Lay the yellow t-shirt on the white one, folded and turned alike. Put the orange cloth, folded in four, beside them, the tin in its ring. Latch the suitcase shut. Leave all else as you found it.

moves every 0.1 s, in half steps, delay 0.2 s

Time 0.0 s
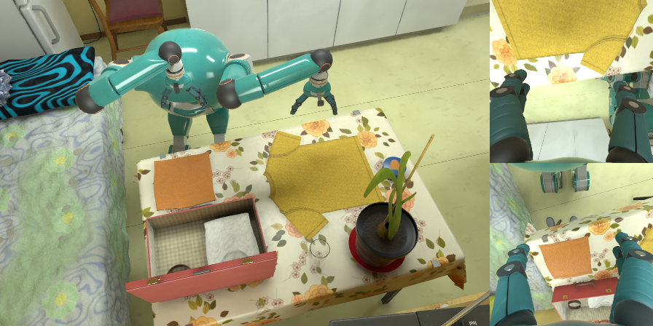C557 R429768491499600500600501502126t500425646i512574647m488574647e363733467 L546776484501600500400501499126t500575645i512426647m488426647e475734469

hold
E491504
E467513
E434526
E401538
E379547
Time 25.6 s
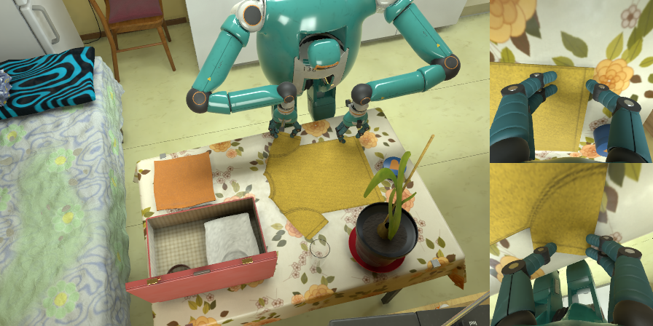C557 R521815490500600500402500522044t500469645i512530646m488530646e448753481 L584815483500600500598500518043t500531645i512470646m488470646e656748504

R500508500 L500506502
R500508502 L500508502
R500508500 L500508500
R500508500 L500506500
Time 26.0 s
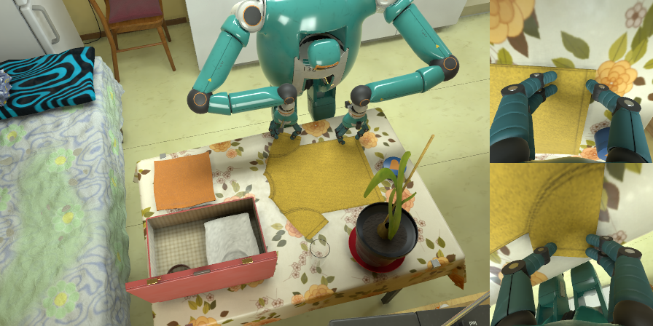C557 R521817490500600500403500525044t500469645i512530646m488530646e448754482 L584817484500600500598500519043t500531645i512470646m488470646e656749504

L500504500
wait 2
L500504498
L500506498
Rm500500501
Ri500500501 Lm500499501
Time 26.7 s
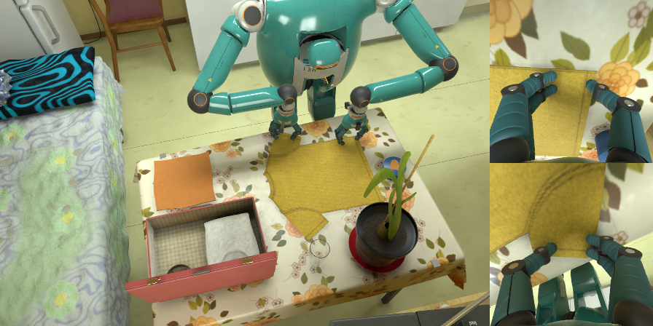C557 R522817490500600500403500525044t500469645i512530647m488530647e448754482 L584818484500600500598500518043t500531645i512471646m488471646e656749504

Li500499501
hold
Rt500504500i500496500m500496500 Lt500496500i500503500m500503500
Ri500495500m500495500 Lt500495500i500505500m500505500
Rt500504500i500495500m500495500 L500506500
Rt500504500i500495500m500495500 Lt500495500i500505500m500505500
R500506500t500504500i500495500m500495500 Lt500496500i500505500m500505500
Rt500504500i500495500m500495500 Lt500496500
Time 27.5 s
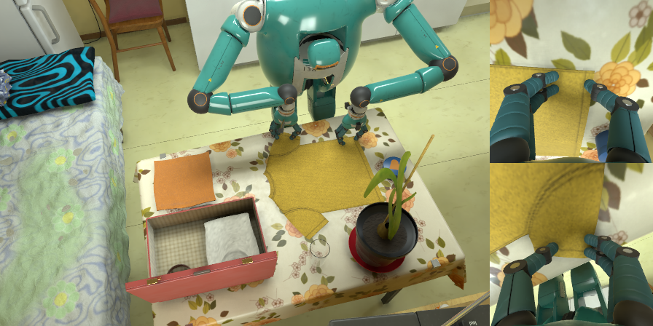C557 R522817490500600500403500525037t500472645i512526646m488526646e448754482 L584818483499600500598501518036t500527645i512475646m488474646e655749504

Rt500504500i500495500m500495500 Lt500496500i500504500m500504500
Rt500504500i500496500m500496500 Lt500496500i500504500m500504500
Rt500504500i500496500m500496500 Lt500496500i500504500m500504500
Rt500504500i500496500m500496500 Lt500496500i500504500m500504500
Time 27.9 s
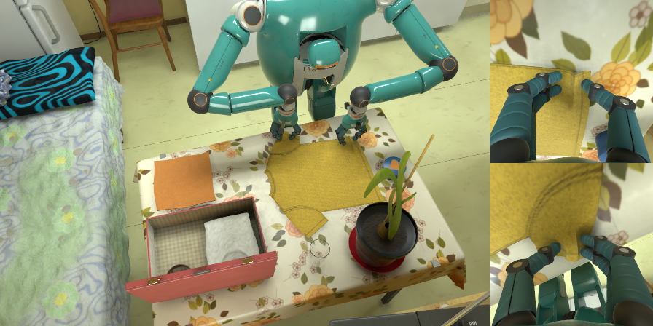C557 R522817490500600500403500525027t500476645i512521646m488520646e448755482 L584818484500600500598500518027t500523645i512479646m488478646e655749504

R498506500t500504500i500496500 Lt500496500i500504500m500504500
Rt500504501i500496501m500497501 Lt500496501i500504501m500504501
Rt500504501i500496501m500497501 Lt500497501i500504501m500504501
Rt500505500i500496500m500496500 Lt500496500i500504500m500504500
